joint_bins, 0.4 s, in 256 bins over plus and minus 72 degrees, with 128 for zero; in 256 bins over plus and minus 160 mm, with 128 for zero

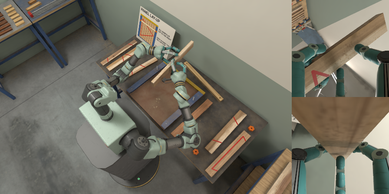R joints 52 23 -38 120 55 -55 61, 567 32 1219, 62 79 1, 35 -29 89, 33, tips 0 -33 147, 28 17 147, -6 4 138. L joints 47 21 -12 102 102 -69 -100, 611 73 1220, 48 -88 3, 88 48 4, 66, tips 0 41 147, 35 -21 147, -35 -21 147. Torso joints 405. Base. Camera -11 -448 2163, 26 40 -88, 75 -66 -8

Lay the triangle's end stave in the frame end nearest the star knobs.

128 128 128 128 128 128 128 32 128 128 128 128 128 128 128 128 128 128 128 128 128 128 128 128 118 128 128 128 128 128 128 128 128 128 128 128 128 128
